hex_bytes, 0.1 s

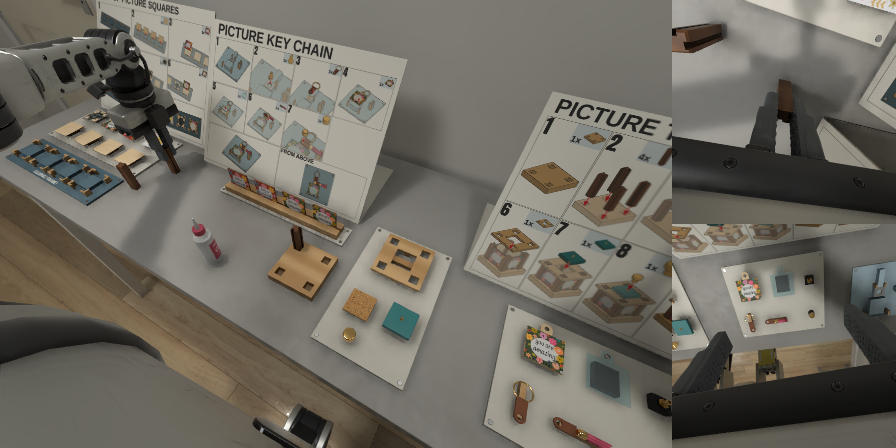R 388 197 116, 0 100 0, 91 0 -42, 110. L -378 409 551, 0 100 0, 44 0 90, 13. Base. Head 25 50. Camera 462, 0 77 64, 100 0 0

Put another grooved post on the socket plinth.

8008008008008008000007B67E37AC800800800ECD800800800800800
